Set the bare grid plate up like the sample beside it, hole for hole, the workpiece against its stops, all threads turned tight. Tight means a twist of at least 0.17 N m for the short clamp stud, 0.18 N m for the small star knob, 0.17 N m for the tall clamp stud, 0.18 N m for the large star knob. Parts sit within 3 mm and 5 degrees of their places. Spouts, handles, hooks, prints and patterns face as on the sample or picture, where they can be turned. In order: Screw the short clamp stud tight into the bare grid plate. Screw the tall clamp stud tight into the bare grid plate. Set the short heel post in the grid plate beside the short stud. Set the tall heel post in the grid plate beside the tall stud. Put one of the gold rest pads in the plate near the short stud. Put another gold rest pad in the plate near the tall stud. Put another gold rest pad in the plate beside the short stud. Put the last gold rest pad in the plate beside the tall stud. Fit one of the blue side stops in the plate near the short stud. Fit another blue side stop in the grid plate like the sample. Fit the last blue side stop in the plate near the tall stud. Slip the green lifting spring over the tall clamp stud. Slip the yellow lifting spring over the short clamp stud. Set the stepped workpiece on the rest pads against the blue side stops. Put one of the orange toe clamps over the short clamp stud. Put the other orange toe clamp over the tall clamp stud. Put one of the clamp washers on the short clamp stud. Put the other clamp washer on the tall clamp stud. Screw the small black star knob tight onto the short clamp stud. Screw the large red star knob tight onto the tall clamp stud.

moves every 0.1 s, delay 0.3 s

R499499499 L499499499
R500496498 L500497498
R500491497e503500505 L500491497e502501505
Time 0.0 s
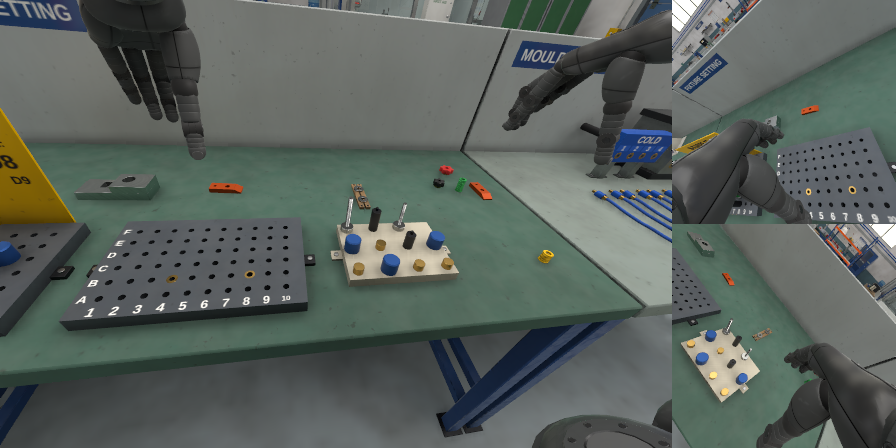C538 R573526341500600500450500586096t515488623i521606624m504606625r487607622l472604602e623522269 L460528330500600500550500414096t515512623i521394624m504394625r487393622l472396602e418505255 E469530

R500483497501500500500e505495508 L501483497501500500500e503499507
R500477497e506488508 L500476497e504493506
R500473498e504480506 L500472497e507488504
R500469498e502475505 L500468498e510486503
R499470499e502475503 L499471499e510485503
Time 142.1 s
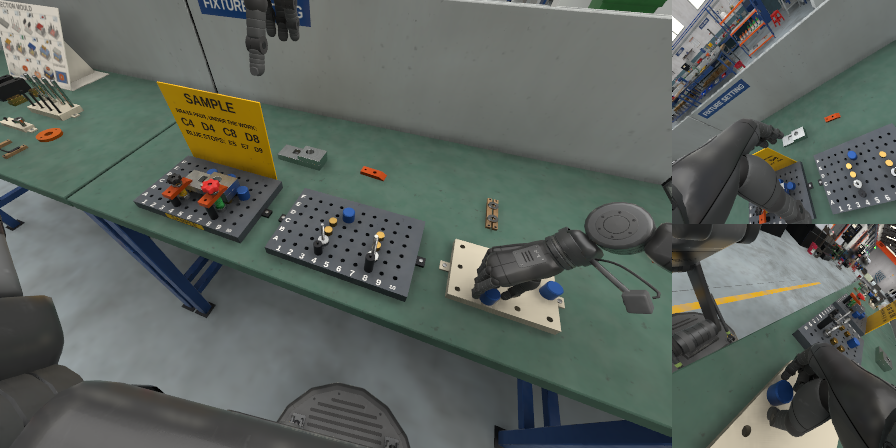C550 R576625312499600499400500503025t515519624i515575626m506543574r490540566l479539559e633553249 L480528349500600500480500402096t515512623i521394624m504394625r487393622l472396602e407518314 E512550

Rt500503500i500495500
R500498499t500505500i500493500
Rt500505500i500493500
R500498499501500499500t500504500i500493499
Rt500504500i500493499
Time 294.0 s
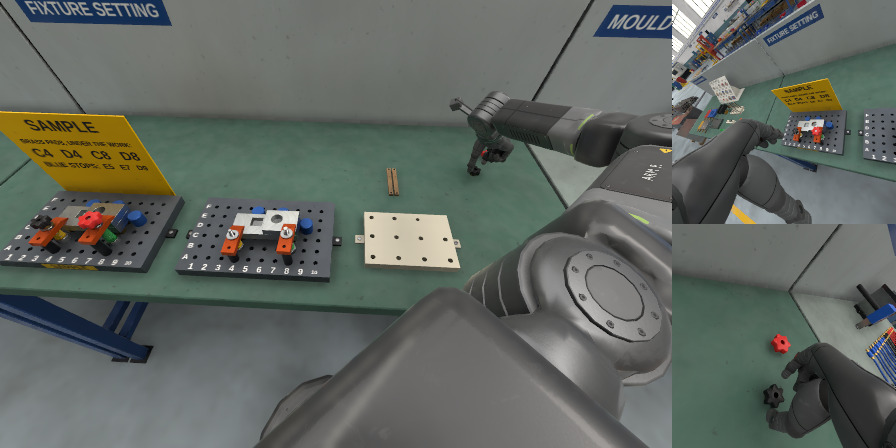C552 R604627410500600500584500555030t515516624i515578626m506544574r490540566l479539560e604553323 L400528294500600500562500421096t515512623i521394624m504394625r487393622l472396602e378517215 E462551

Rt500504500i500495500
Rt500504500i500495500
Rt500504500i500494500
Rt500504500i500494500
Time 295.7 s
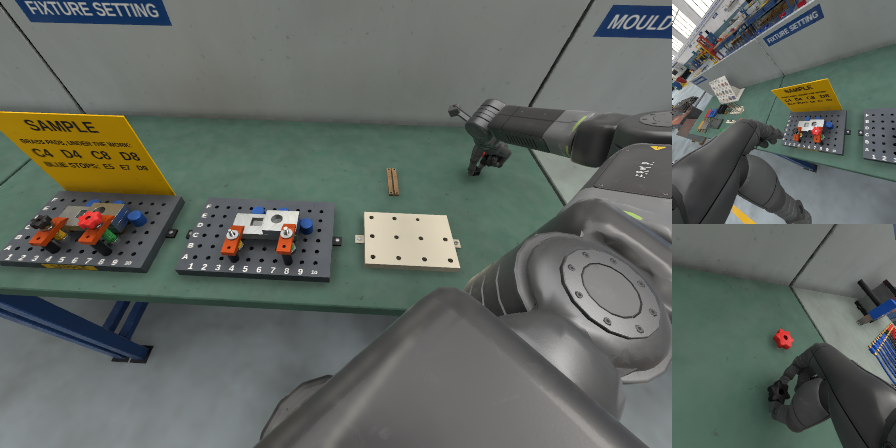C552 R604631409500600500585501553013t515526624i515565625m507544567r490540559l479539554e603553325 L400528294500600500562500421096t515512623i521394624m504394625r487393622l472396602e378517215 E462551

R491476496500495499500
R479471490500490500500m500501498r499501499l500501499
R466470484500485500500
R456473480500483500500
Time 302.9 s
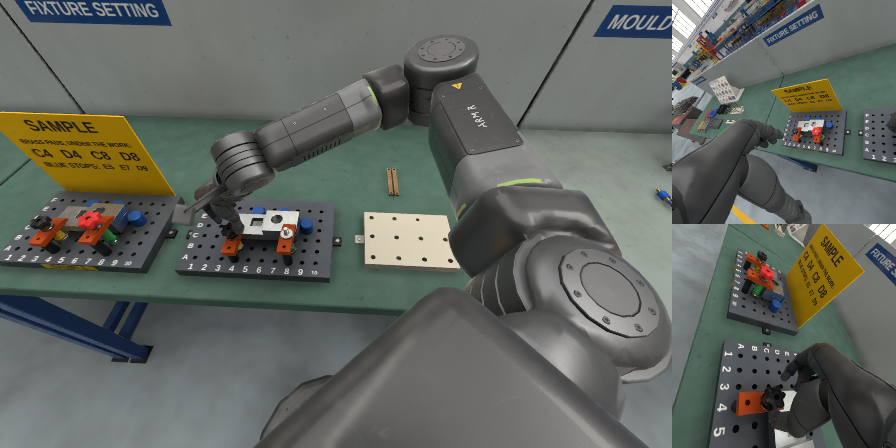C552 R443610341500600500416500554026t512517624i515573625m507544572r490540562l478539556e534544354 L400528294500600500562500421096t515512623i521394624m504394625r487393622l472396602e378517215 E462551

R510499530r500501501
R492500522i499495500r500501501
R477499496
R476499475
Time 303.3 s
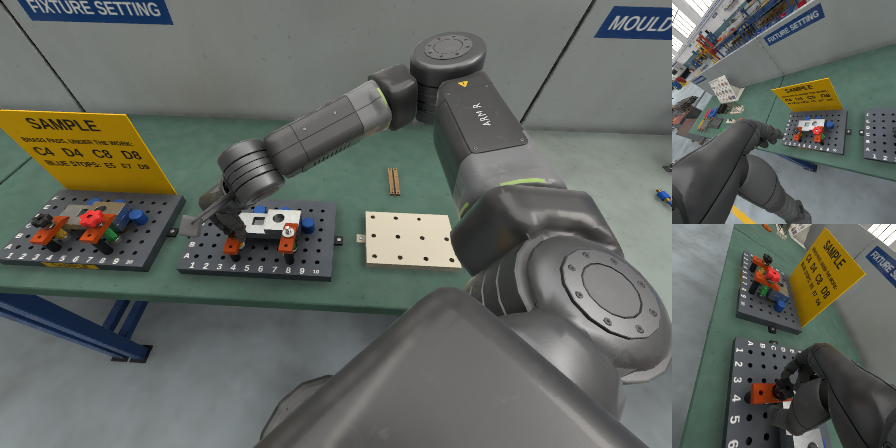C551 R448610338499600500416499554025t515521624i516577626m507544574r490540565l479539559e541543355 L400528294500600500562500421096t515512623i521394624m504394625r487393622l472396602e379517216 E462551

R492499468t501500500e479498498
R510499477t504505500
R524498503
R525499524t500501500
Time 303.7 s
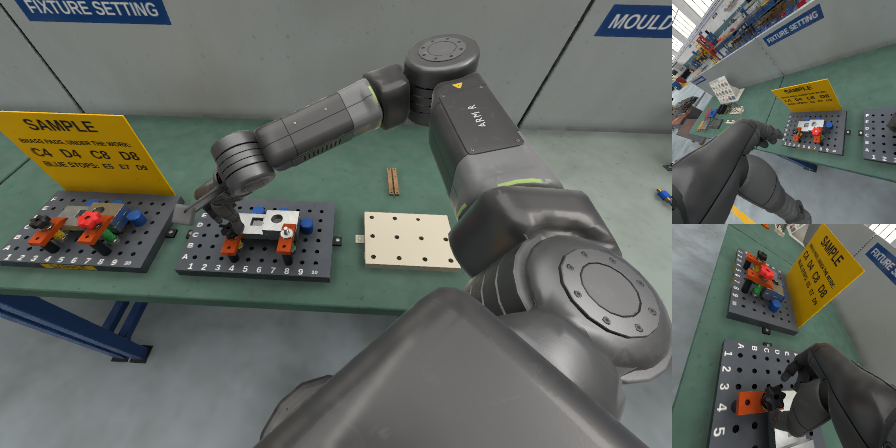C552 R442610339500600500416500554027t511516624i515573626m507544574r490540566l479539559e535544354 L400528294500600500562500421096t515512623i521394624m504394625r487393622l472396602e378517215 E462551

R510499530
R492500522
R477499496
R476499475e466497498
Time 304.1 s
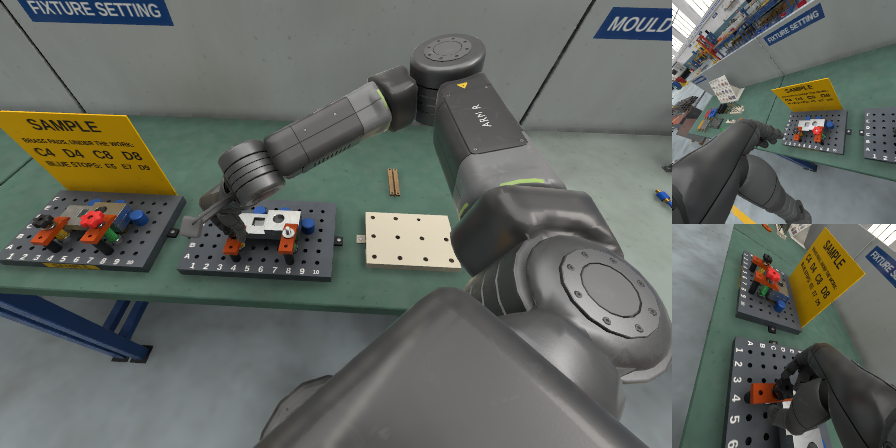C551 R448610338499600500416499554024t515521624i515577626m507544574r490540566l479539559e541544355 L400529294500600500562500421096t515512623i521394624m504394625r487393622l472396602e379517216 E462551

R492499468
R510499477t505505500
R524499502
R525499523t501500500
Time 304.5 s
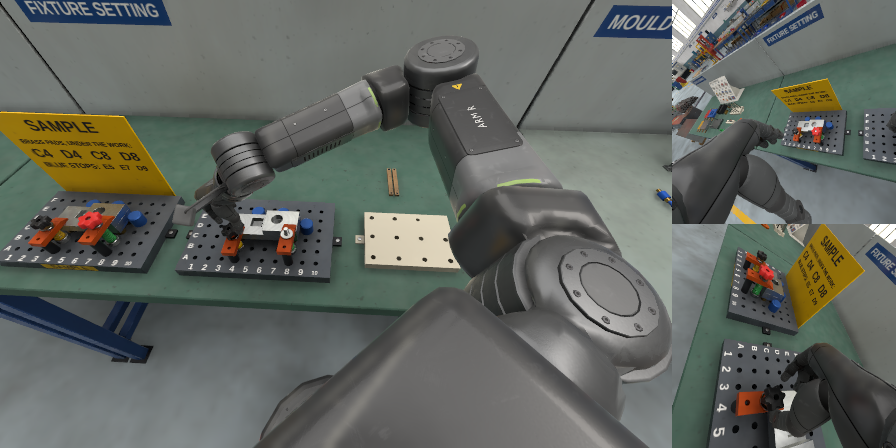C552 R442611339500600500416500554027t510516624i515573626m507544574r490540566l479539559e535544354 L400528294500600500562500421096t515512623i521394624m504394625r487393622l472396602e378517215 E462551

R510499531
R492500522
R477499496e473496499
R476499474e467496498
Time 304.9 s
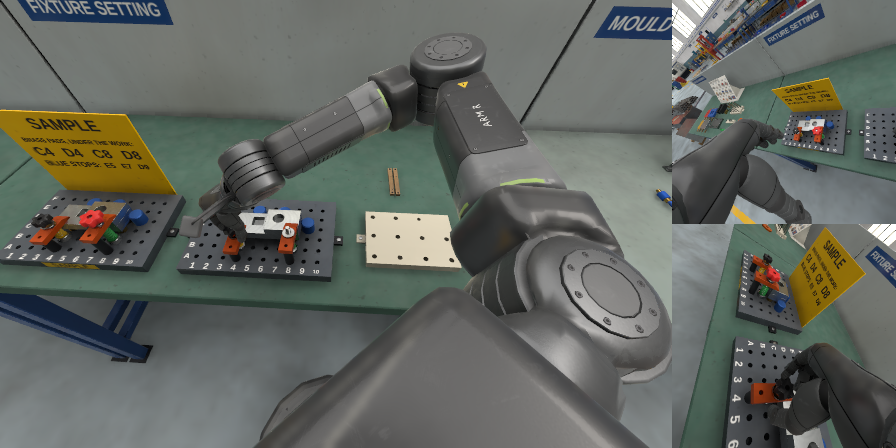C551 R448610338499600500416499554025t515521624i515577626m507544574r490540566l479539559e541544355 L400528294500600500562500421096t515512623i521394624m504394625r487393622l472396602e379517216 E462551

R492498468e479499498
R510499478t504505500
R524499503
R526499524t500501500
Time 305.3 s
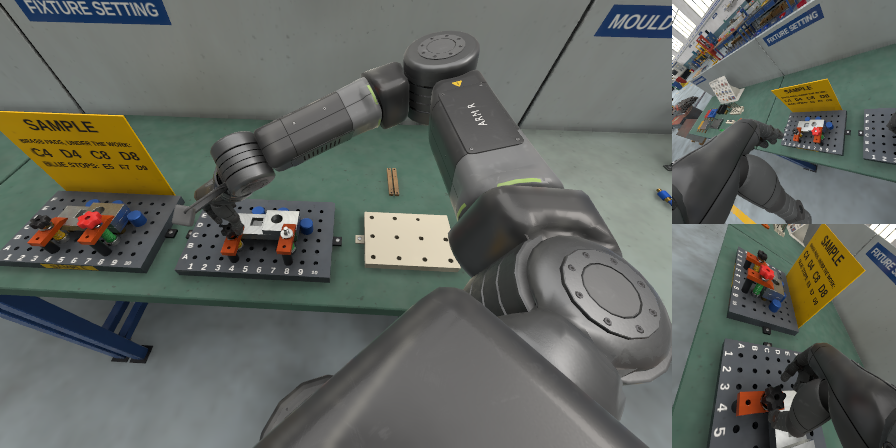C552 R442611339500600500416500554027t512516624i515573626m507544574r490540566l479539559e534543354 L400528294500600500562500421096t515512623i521394624m504394625r487393622l472396602e378517215 E462551

R510499530
R492500522
R477499496e474497499
R476499474e467496498
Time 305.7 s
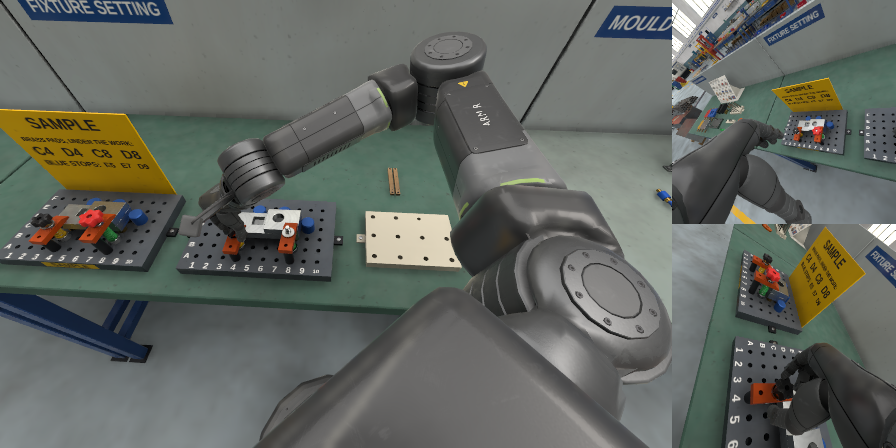C551 R448610338499600500416499554025t515521624i515577626m507544574r490540566l479539559e541543355 L400528294500600500562500421096t515512623i521394624m504394625r487393622l472396602e379517216 E462551

R492499468
R510499477t505505500
R524499502
R527499522t500501500
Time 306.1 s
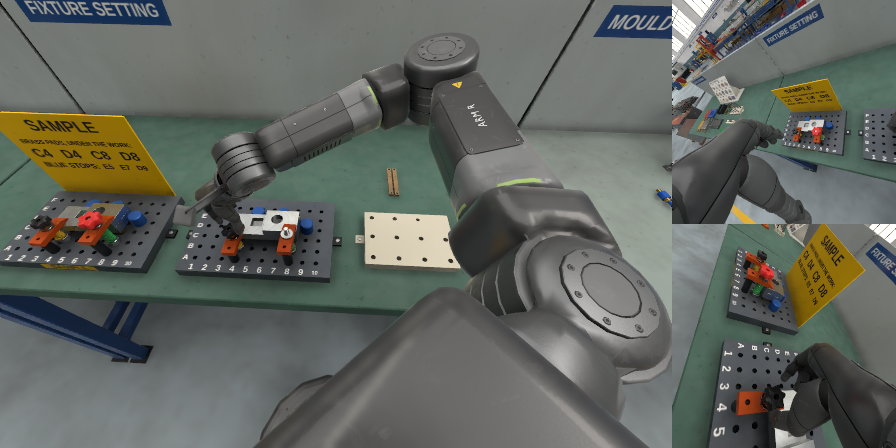C552 R442611339500600500416500554027t511516624i515573626m507544574r490540566l479539559e534543354 L400529294500600500562500421096t515512623i521394624m504394625r487393622l472396602e378517215 E462551

R519499524
R511500513
Ri500495499
Ri500499500
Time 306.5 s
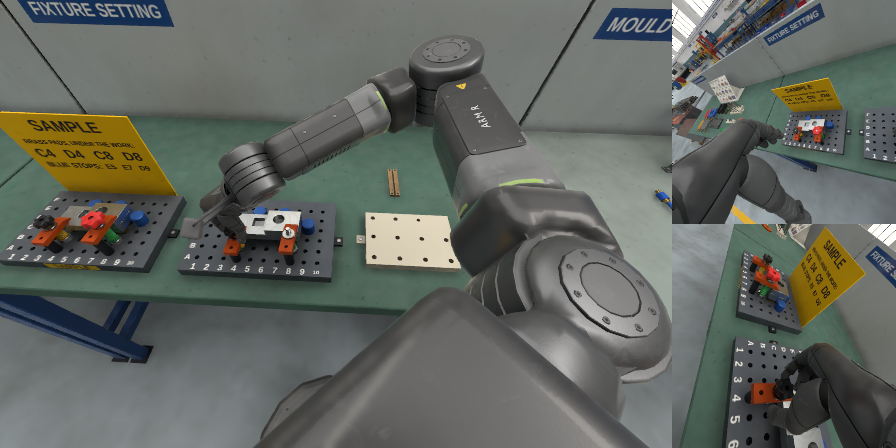C551 R448611338499600500416499554025t516521624i515578626m507544574r490540566l479539559e541544355 L400529294500600500562500421096t515512623i521394624m504394625r487393622l472396602e379517216 E462551

hold
Ri500501500
hold
R502499499
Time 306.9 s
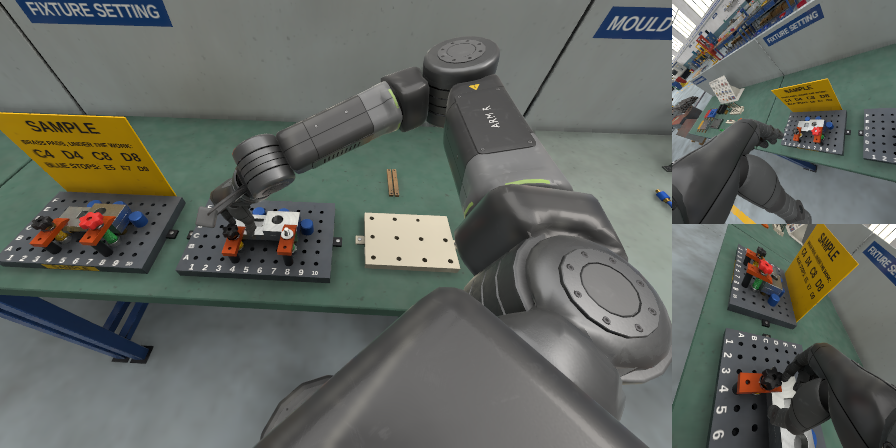C551 R450611341500600500416500554022t515521624i515572625m507544574r490540566l479539559e543544354 L400529294500600500562500421096t515512623i521394624m504394625r487393622l472396602e378517215 E462551

R502499499
R502499499
hold
hold
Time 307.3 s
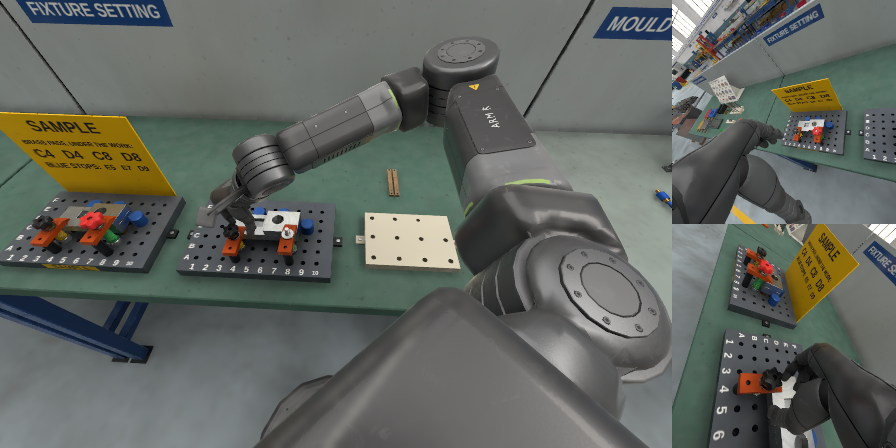C551 R450611341500600500416500554022t515521624i515573625m507544574r490540566l479539559e543544354 L400529294500600500562500421096t515512623i521394624m504394625r487393622l472396602e378517215 E462551

R491499506
R481499509
R474499495e469497499
R476499476
R493499469
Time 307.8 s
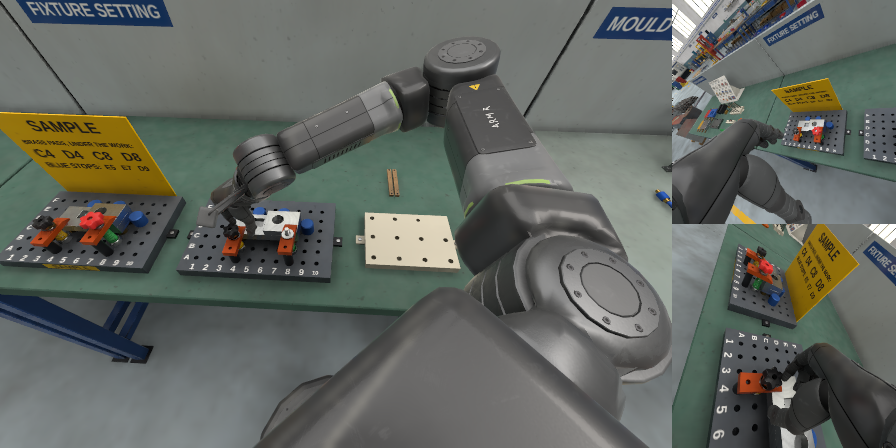C551 R449611342500600500416500554022t515521624i515573625m507544574r490540566l479539559e543544355 L400529294500600500562500421096t515512623i521394624m504394625r487393622l472396602e378517216 E462551

R511498477t505505500
R524499503
R525499524t501501500
R510500531e517497500
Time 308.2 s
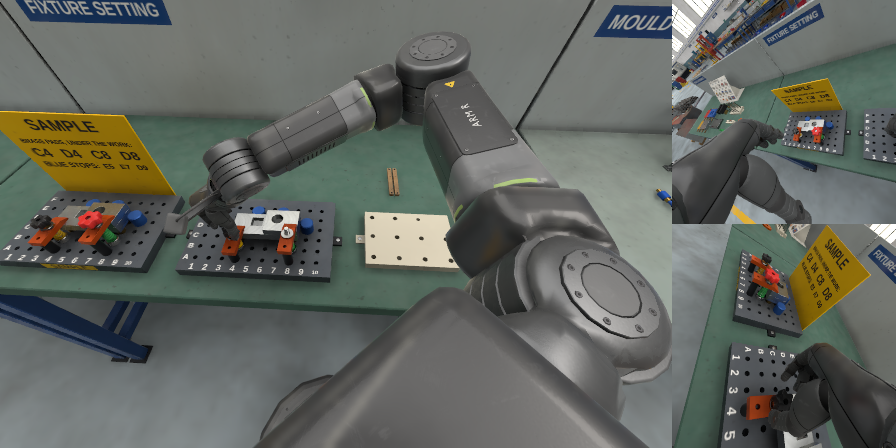C552 R441611336500600500416500554025t513518625i515573625m507544574r490540566l479539559e533543354 L400528294500600500562500421096t515512623i521394624m504394625r487393622l472396602e379517215 E462551

R492500522t500499500i500495500
R477499496
R476499474i500499500
R492499468t501500500
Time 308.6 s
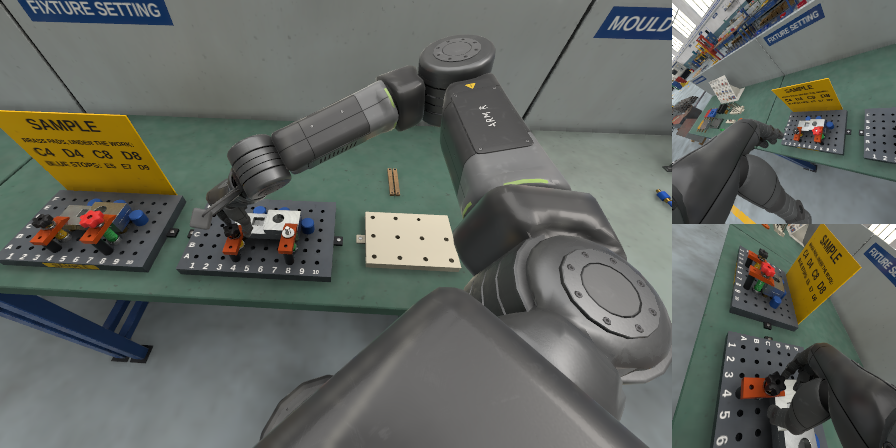C551 R449611341500600500416500554023t515521625i515575626m507544574r490540566l479539559e542544355 L400528294500600500562500421096t515512623i521394624m504394625r487393622l472396602e379517216 E462551

R510498477t505505500
R525499503t502503500
R526499524t500501500e531497501
R510500531
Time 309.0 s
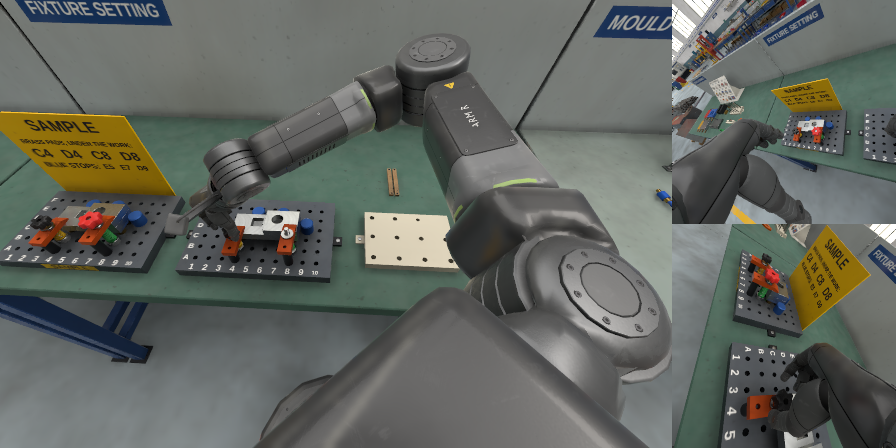C552 R441611336500600500416500554025t514518625i515573626m507544574r490540566l479539559e533544354 L400529294500600500562500421096t515512623i521394624m504394625r487393622l472396602e379517215 E462551

R491500521
R477499496
R476499475
R492499468
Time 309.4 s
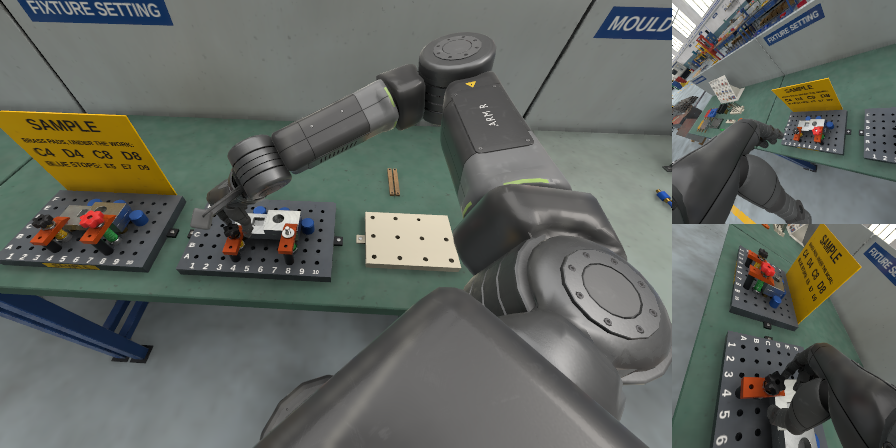C551 R449611341500600500416500554023t515521625i515574626m507544574r490540566l479539559e542543354 L400528294500600500562500421096t515512623i521394624m504394625r487393622l472396602e379517216 E462551

R510498477t505505500e501498500
R525499503e523496501
R526499524t501501500
R510499530
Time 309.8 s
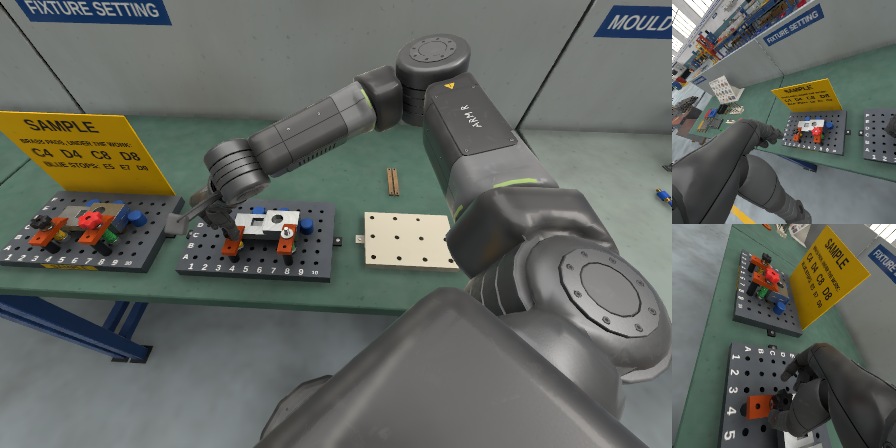C552 R441611336500600500416500554025t513518625i515573626m507544574r490540566l479539559e533544354 L400528294500600500562500421096t515512623i521394624m504394625r487393622l472396602e379517215 E462551

R491500521
R477499496
R476499475
R492499468
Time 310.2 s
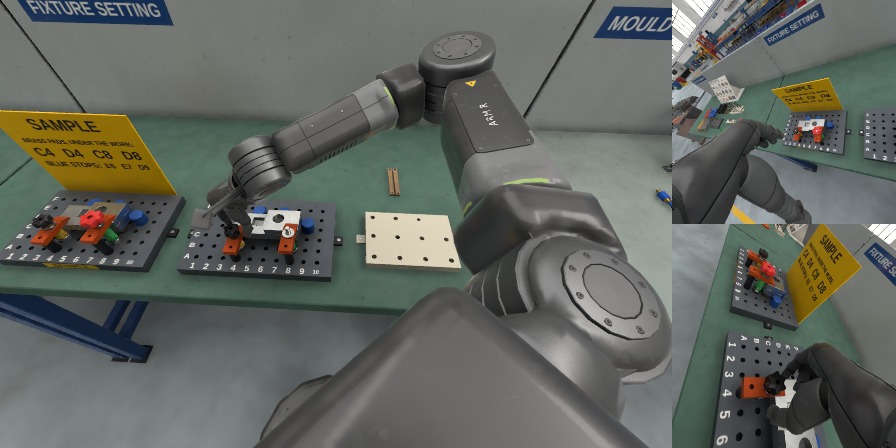C551 R449611341500600500416500554023t515521625i515574626m507544574r490540566l479539559e542543355 L400528294500600500562500421096t515512623i521394624m504394625r487393622l472396602e379517216 E462551

R510499478e501498500
R525499503
R525499524
R510499530
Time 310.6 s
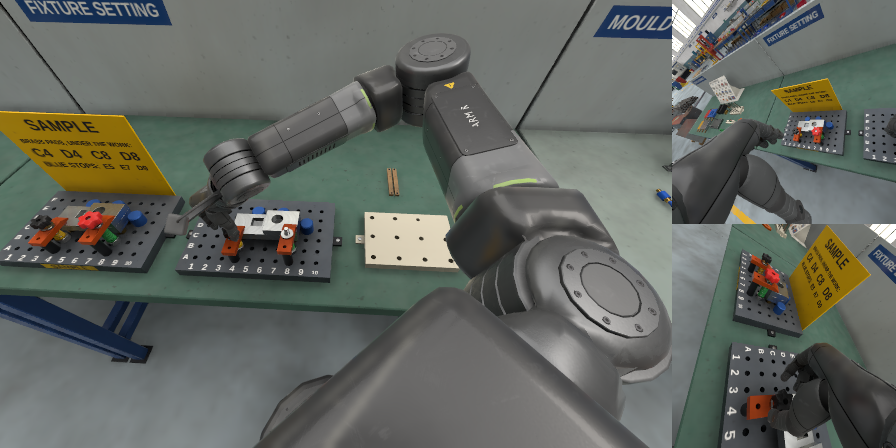C552 R441611336500600500416500554025t514519625i515573626m507544574r490540566l479539559e533544354 L400529294500600500562500421096t515512623i521394624m504394625r487393622l472396602e379517215 E462551

R492500521
R477499496
R476499475e466497498
R492499469e480496498
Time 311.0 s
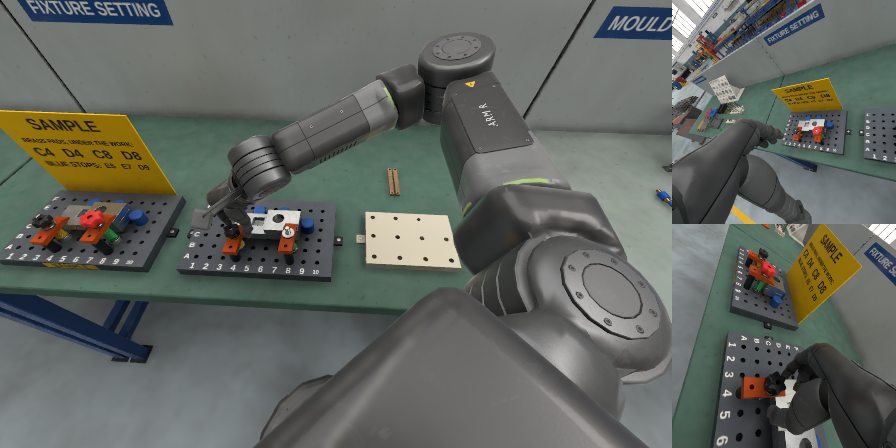C551 R448611341500600500416500554023t515521625i515574626m507544574r490540566l479539559e542543355 L400528294500600500562500421096t515512623i521394624m504394625r487393622l472396602e379517216 E462551

R510498478e502500500
R524499502e525501502
R526499523
R510499530
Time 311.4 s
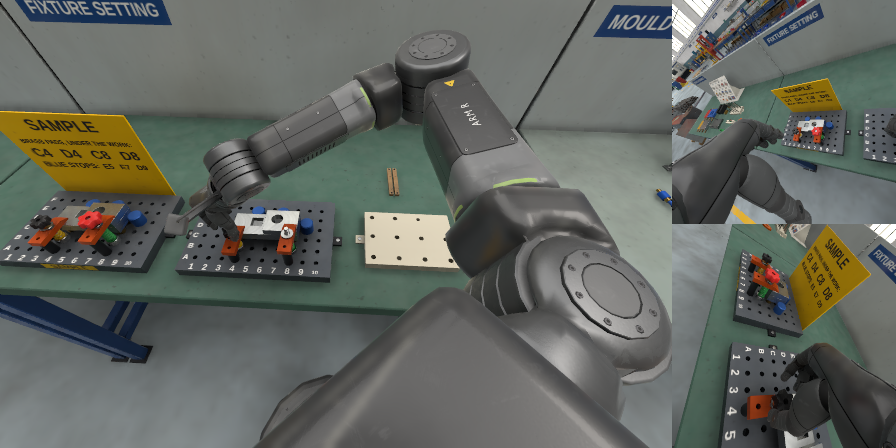C552 R441611337500600500416500554026t513517625i515573626m507544574r490540566l479539559e533543354 L400528294500600500562500421096t515512623i521394624m504394625r487393622l472396602e379517215 E462551

R492500522
R477499497
R476499475
R492499468e481497499
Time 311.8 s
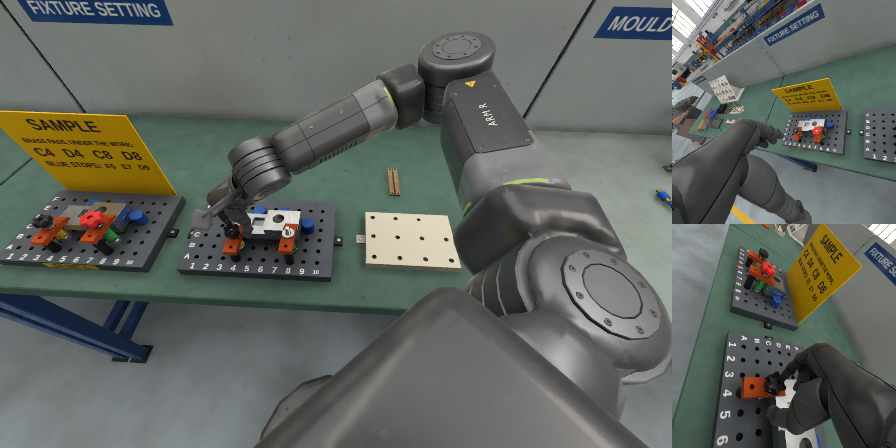C551 R449611341500600500416500554024t515521625i515575626m507544574r490540566l479539559e542543354 L400528294500600500562500421096t515512623i521394624m504394625r487393622l472396602e379517216 E462551

R510499477e501496500
R524499502
R527499523
R519499524
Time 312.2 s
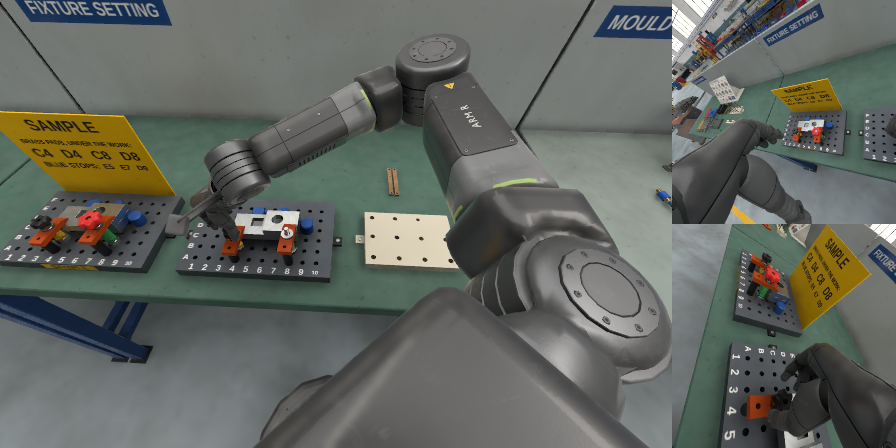C552 R442612336500600500416500554025t514519625i515573626m507544574r490540566l479539559e533543354 L400529294500600500562500421096t515512623i521394624m504394625r487393622l472396602e379517215 E462551

hold
R503499501i500496500
Ri500499500
hold
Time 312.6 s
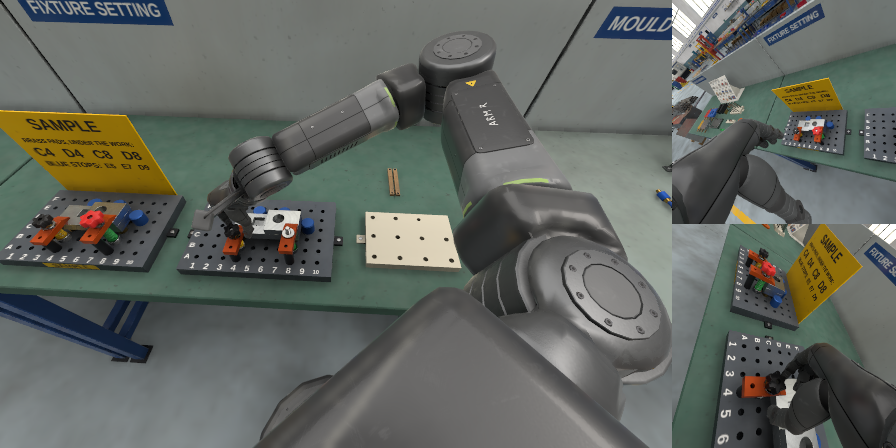C551 R450611341500600500416500554024t515521625i515576626m507544574r490540566l479539559e543543354 L400528294500600500562500421096t515512623i521394624m504394625r487393622l472396602e379517216 E462551

Ri500501500
R499499501
R491499506
R482499508
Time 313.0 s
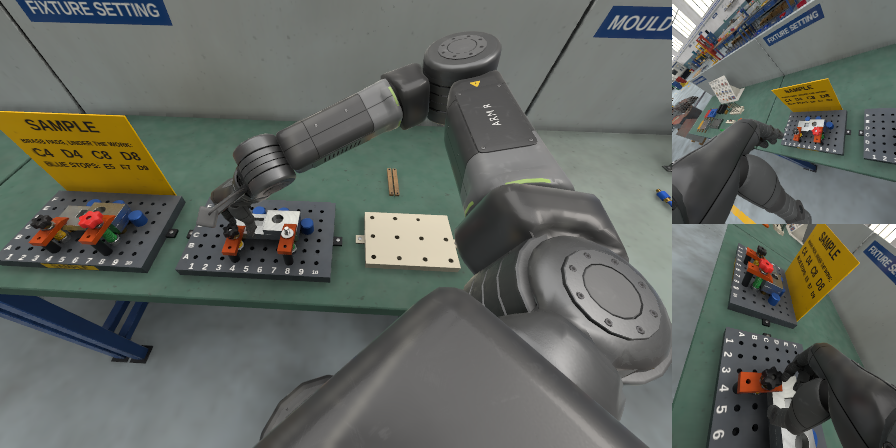C551 R450611341500600500416500554022t515521625i515572626m507544574r490540566l479539559e543543354 L400528294500600500562500421096t515512623i521394624m504394625r487393622l472396602e379517216 E462551

R475499493
R477499475e467498498
R493499469
R510498478
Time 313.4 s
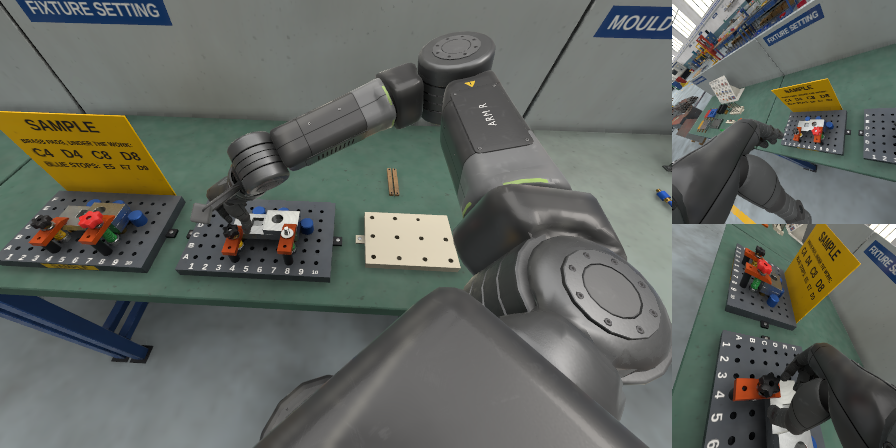C552 R446611343500600500416500554023t515521625i515573626m507544574r490540566l479539559e540543354 L400528294500600500562500421096t515512623i521394624m504394625r487393622l472396602e378517216 E462551

R524499502
R525499522
R510499519
R493500504i500495499
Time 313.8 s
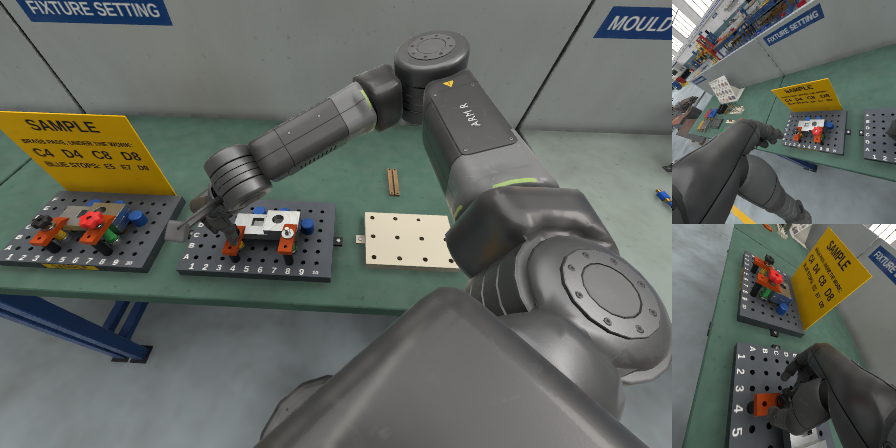C551 R443612335500600500416500554023t515520625i515573626m507544574r490540566l479539559e534543354 L400529294500600500562500421096t515512623i521394624m504394625r487393622l472396602e379517216 E462551

R487499494i500496499
R492499495
Ri500499500
Ri500501501
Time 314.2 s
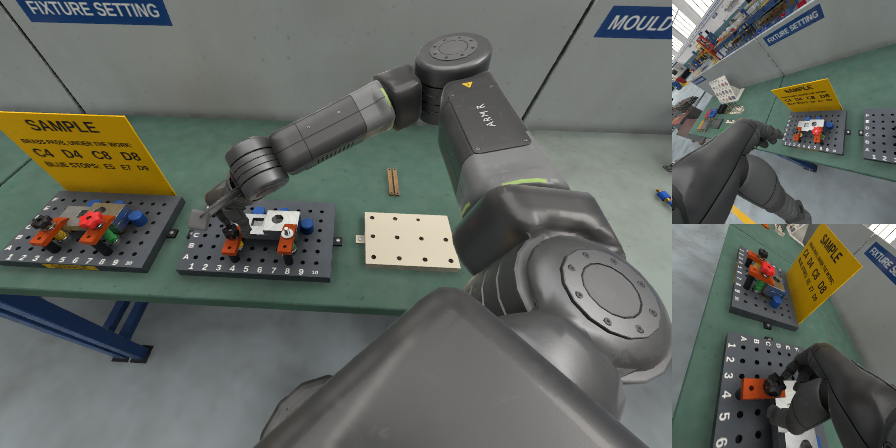C552 R447612340499600500416500554023t515521625i515574626m507544574r490540566l479539559e539543354 L400528294500600500562500421096t515512623i521394624m504394625r487393622l472396602e378517215 E462551

hold
hold
hold
R501499500
